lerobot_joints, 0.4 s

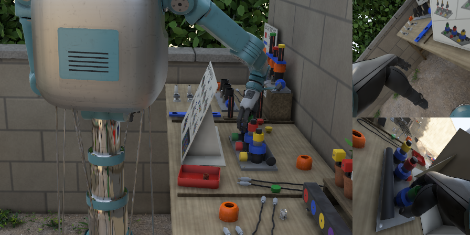R joints 30 48 -41 51 75 -101 -162, 294 -478 73, 0 0 -100, -88 47 0, 56, tips 15 10 124, 21 81 126, 4 80 126. L joints 5 4 -65 101 -28 -84 65, 282 -35 94, 0 0 -100, -100 0 0, 96, tips 15 12 123, 21 -106 124, 4 -106 125. Torso joints 520. Base. Camera -1495 -416 670, 94 11 -31, 13 -99 2
{"right_j1.pos": 30.4, "right_j2.pos": 48.1, "right_j3.pos": -40.9, "right_j4.pos": 50.6, "right_j5.pos": 74.9, "right_j6.pos": -100.9, "right_j7.pos": -162.1, "right_grip.pos": 58, "right_thumb_x.pos": 15.3, "right_thumb_y.pos": 9.9, "right_thumb_z.pos": 124.5, "right_index_x.pos": 21.0, "right_index_y.pos": 81.2, "right_index_z.pos": 125.6, "right_middle_x.pos": 4.4, "right_middle_y.pos": 80.4, "right_middle_z.pos": 125.7, "left_j1.pos": 5.5, "left_j2.pos": 3.8, "left_j3.pos": -65.3, "left_j4.pos": 101.4, "left_j5.pos": -28.0, "left_j6.pos": -84.0, "left_j7.pos": 65.1, "left_grip.pos": 100, "left_thumb_x.pos": 15.1, "left_thumb_y.pos": 11.9, "left_thumb_z.pos": 123.1, "left_index_x.pos": 21.2, "left_index_y.pos": -105.6, "left_index_z.pos": 124.3, "left_middle_x.pos": 4.1, "left_middle_y.pos": -106.2, "left_middle_z.pos": 125.3, "t1.pos": 520.2, "forward.pos": 0.0, "left.pos": 0.0, "turn_left.pos": 0.0}

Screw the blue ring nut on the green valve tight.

{"right_j1.pos": 18.4, "right_j2.pos": 52.6, "right_j3.pos": -26.2, "right_j4.pos": 51.6, "right_j5.pos": 93.0, "right_j6.pos": -88.7, "right_j7.pos": -131.2, "right_grip.pos": 38, "right_thumb_x.pos": 18.9, "right_thumb_y.pos": 56.6, "right_thumb_z.pos": 110.4, "right_index_x.pos": 20.4, "right_index_y.pos": 51.5, "right_index_z.pos": 117.8, "right_middle_x.pos": 4.4, "right_middle_y.pos": 65.0, "right_middle_z.pos": 120.8, "left_j1.pos": 5.5, "left_j2.pos": 3.9, "left_j3.pos": -65.3, "left_j4.pos": 101.6, "left_j5.pos": -28.0, "left_j6.pos": -84.1, "left_j7.pos": 65.0, "left_grip.pos": 100, "left_thumb_x.pos": 15.1, "left_thumb_y.pos": 11.9, "left_thumb_z.pos": 123.1, "left_index_x.pos": 21.2, "left_index_y.pos": -105.6, "left_index_z.pos": 124.3, "left_middle_x.pos": 4.1, "left_middle_y.pos": -106.1, "left_middle_z.pos": 125.3, "t1.pos": 519.7, "forward.pos": 0.0, "left.pos": 0.0, "turn_left.pos": 0.0}
